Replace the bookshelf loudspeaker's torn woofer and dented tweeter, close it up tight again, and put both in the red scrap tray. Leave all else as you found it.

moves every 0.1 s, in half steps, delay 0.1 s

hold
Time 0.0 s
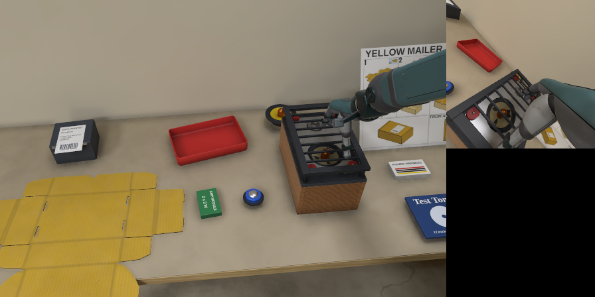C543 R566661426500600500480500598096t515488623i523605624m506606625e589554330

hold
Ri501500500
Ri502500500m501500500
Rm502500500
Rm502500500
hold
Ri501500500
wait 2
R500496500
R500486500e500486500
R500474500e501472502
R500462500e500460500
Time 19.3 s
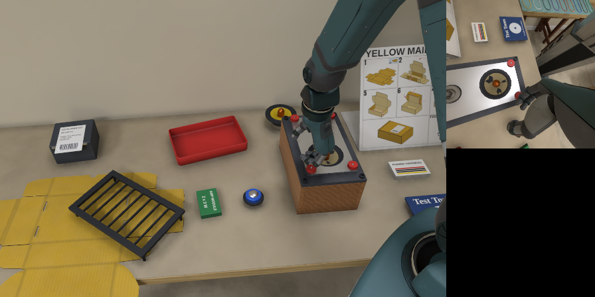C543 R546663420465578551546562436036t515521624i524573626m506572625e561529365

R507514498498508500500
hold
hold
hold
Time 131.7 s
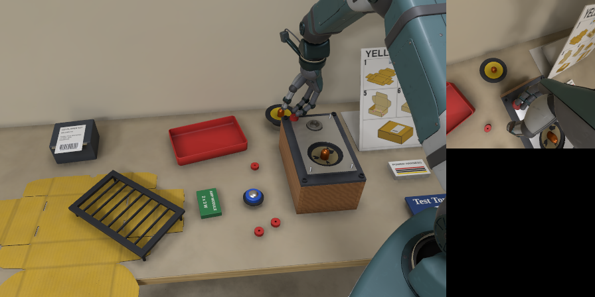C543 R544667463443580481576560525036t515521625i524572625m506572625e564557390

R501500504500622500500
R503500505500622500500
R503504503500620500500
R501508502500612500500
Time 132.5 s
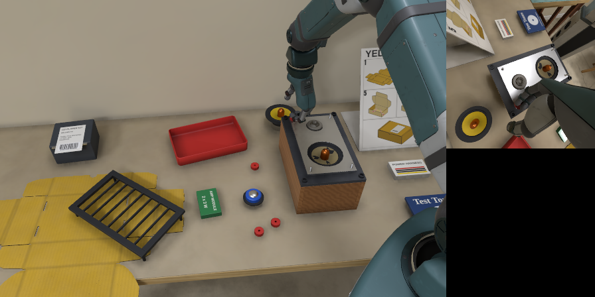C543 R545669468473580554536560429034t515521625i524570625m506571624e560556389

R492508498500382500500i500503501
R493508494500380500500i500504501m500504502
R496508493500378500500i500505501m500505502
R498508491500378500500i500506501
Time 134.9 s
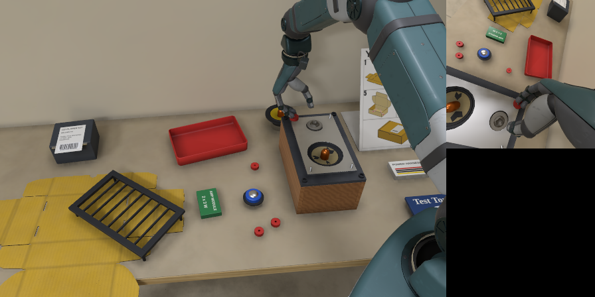C543 R551667463558580483424560523042t515521625i525580626m507576626e560565393

R500502500529552509500i499494499
R499504498539572518500
R499506498543580525500
R498510500543582533500
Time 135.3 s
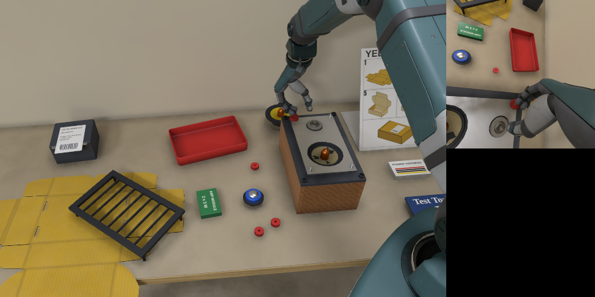C543 R550668463546587480433548556037t515521625i524573625m507573625e561556390

R496510501542580539500
R495510503537568540500
R495510503532554537500
R497512503520532526500
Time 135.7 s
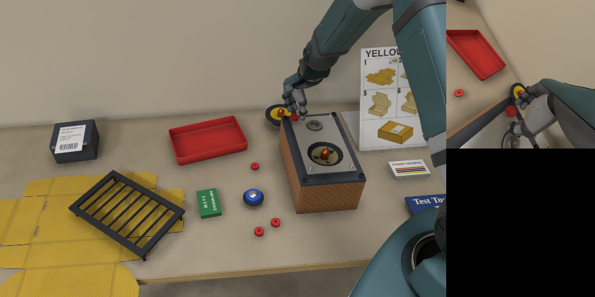C543 R548671463512599492470512595037t515521625i524573625m507573625e564548385

R500518502508512510500
R500520500501502502500
R500518500t500504499i500497500m500497500
Rt500513499i500488500m500489500
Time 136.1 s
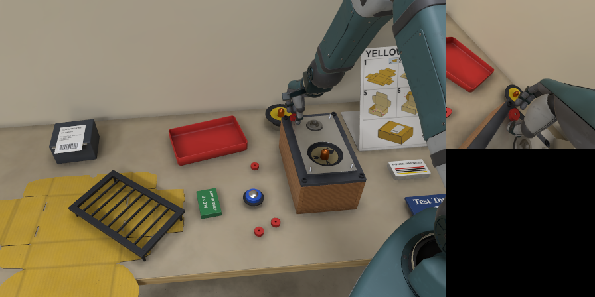C543 R547674464500600500484500599037t515521625i524573625m507573625e564550386

R500504500t500512500m500489500
Rt500502500i500497500m500498500
Rt501503499i499499499m500500499
Rt501507498i499497499m499498499
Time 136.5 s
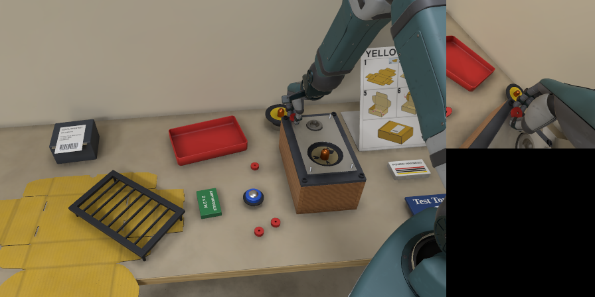C543 R547675464500600500484500599019t515530625i524564626m507564625e564551386

Rt501509498i499496499m499496499
Rt501508498
Rt501509497i499494498m500496499
R500494502
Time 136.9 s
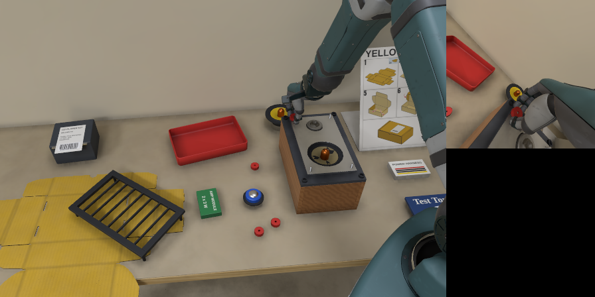C543 R547675464500600500483500599017t515531624i523564625m506563624e564551386

R500488502
R500490500i500495499m500498499
hold
Rt500509498
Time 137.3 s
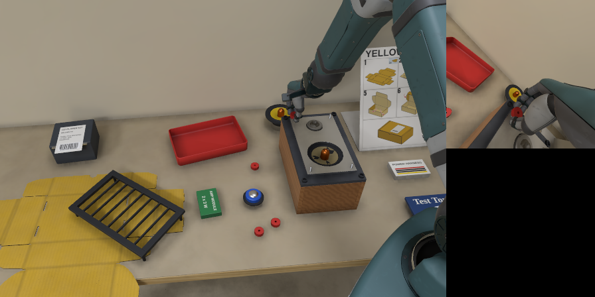C543 R547674464500600500483500599016t515531624i524563625m506562624e564549386

hold
R500498500
R500486500
R498472500
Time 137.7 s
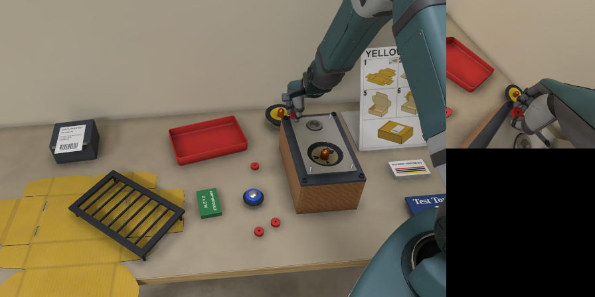C543 R547674464500600500483500599016t514532624i524563625m506562624e564549386

R477468492500496500500
R449470481500490500500
R421480468500484500500
R406492456500480500500
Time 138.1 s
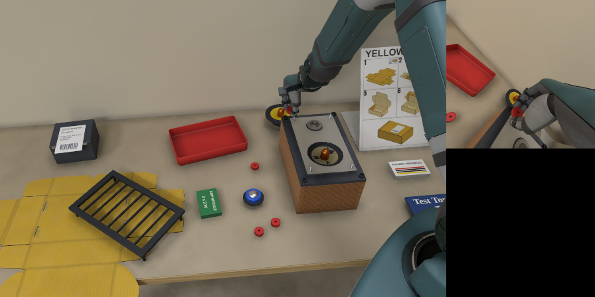C543 R542668462500600500480500598016t514532624i524563625m506563624e562545382

R399500450500478500500
R400504446500478500500
R408522448500480500500
R418544449498482500500
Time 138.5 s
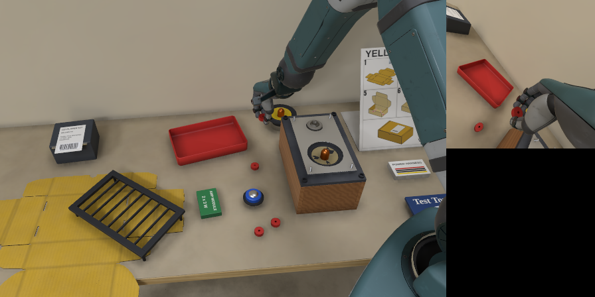C543 R522667452500600501465500594016t514532624i524563625m506563624e553543378

R442574461498488501500
R465596477500494502500
R482608489
R493610496500498500500t502508498m500496499
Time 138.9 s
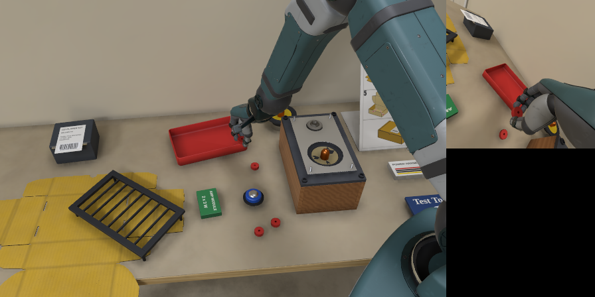C543 R509681445500600500456500590016t514532624i524563625m506563624e544552381

R499604498
R500592500
R500566500
R500538500
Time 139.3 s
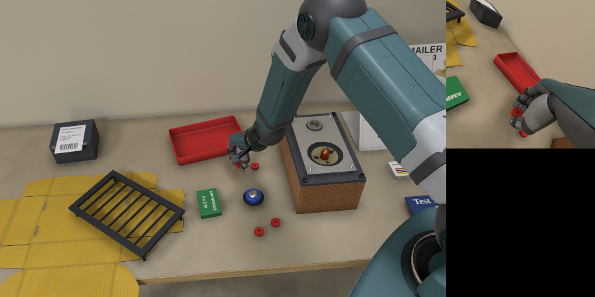C543 R509701444500600499456501590016t515532624i524563625m506562625e540570389

R500516500
hold
hold
Rt501505499i499497499m500498499
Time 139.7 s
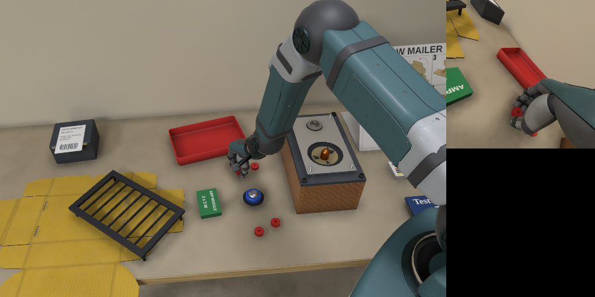C543 R508708444500600500456500590016t515532624i524563625m506562625e539574390

Rt500501500i500499500m500499500
Rt500498500i500502500m500502500
Rt500496500i500504500m500504500
Rt500495500i500505500m500504500
R502504499t500496500m500503500
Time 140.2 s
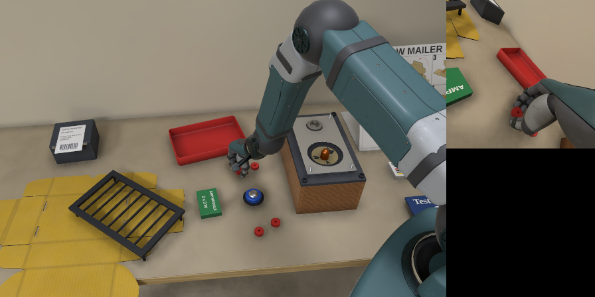C543 R508708444500600500456500590018t515531624i524564625m506564625e539574390

Rt500496500
Rt500496501
R502498499i500503501
R502484499t500496501
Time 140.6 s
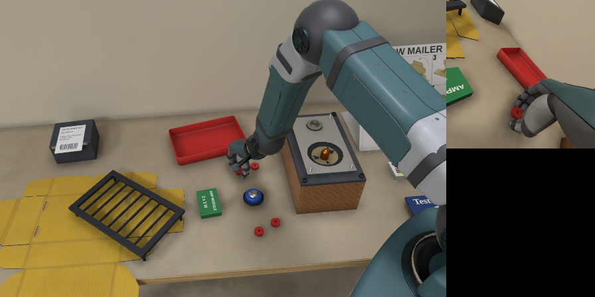C543 R508708444500600500456500590025t515528624i524567625m506567625e539574390

R500464500t500498500
R500442500m500501500
R500424500
R500406500
